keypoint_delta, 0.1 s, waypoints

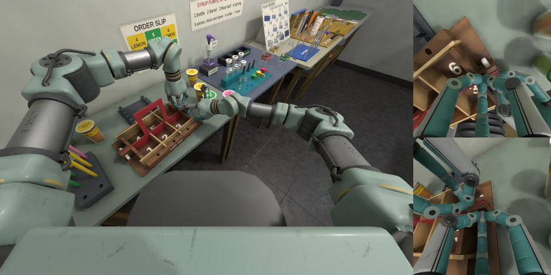R -90 472 499, -80 48 35, 58 77 27, 5, tips 0 -10 144, 10 7 144, -8 5 144. L -128 444 501, 0 100 1, 69 -1 72, 0, tips 0 8 144, 6 -3 144, -3 -1 144. Base. Head 0 54. Camera 510, 0 81 59, 100 0 0

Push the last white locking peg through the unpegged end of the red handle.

R499499501492491497507511505t500520487i474481478m528485476 L500509500517500515482500479t500480487i473515478m527515476 B500500500 E499500
